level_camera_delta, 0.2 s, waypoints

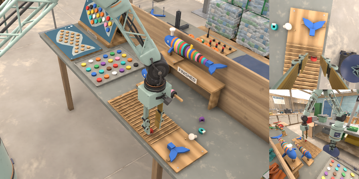R 85 955 899, 0 100 0, -81 0 -59, 50. Base. Camera 1027, 0 63 77, 100 0 0

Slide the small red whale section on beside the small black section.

R500519500500500500500 B500500500
